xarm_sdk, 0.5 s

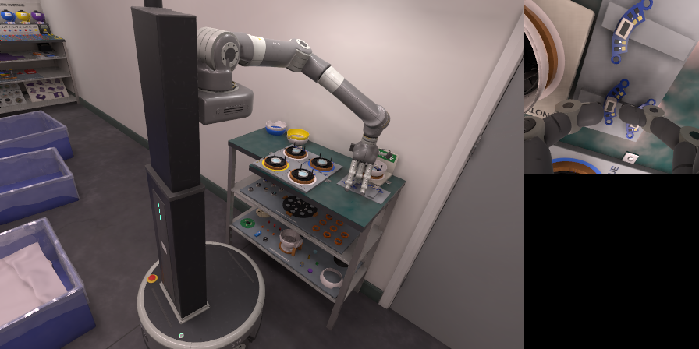R 614 -264 31, 0 0 -100, -85 -52 0, 16, tips 0 -21 158, 30 122 159, 0 18 160, -30 125 157. Base. Camera -406 -824 674, 55 65 -53, 79 -60 9
arm.set_servo_cartesian([613.9, -263.7, 30.7, 179.9, 0.1, -58.7])
arm.set_gripper_position(88)
arm.move_thumb(0.0, -21.0, 157.9)
arm.move_index(30.3, 122.5, 159.0)
arm.move_middle(0.0, 18.2, 160.2)
arm.move_ring(-30.3, 124.7, 157.0)
base.move(0.0, 0.0, 0.0)

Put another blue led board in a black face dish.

arm.set_servo_cartesian([613.9, -264.0, 22.5, 180.3, -0.1, -58.7])
arm.set_gripper_position(90)
arm.move_thumb(0.0, -20.6, 158.0)
arm.move_index(30.3, 125.7, 155.8)
arm.move_middle(0.0, 17.4, 160.2)
arm.move_ring(-30.3, 124.8, 157.2)
base.move(0.1, 0.0, 0.0)
